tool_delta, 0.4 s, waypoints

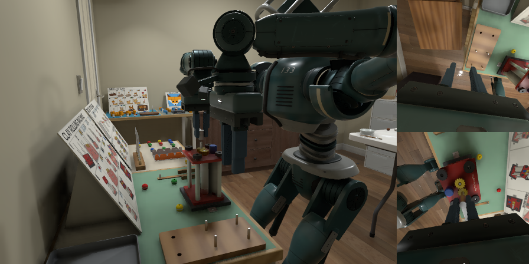R 6 166 734, -2 100 7, -96 0 -27, 16. L 58 146 412, 0 100 0, -28 0 96, 33. Base. Camera 372, 0 22 98, 100 1 0

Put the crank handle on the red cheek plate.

R500500506500500496484 L500500500 B500500500
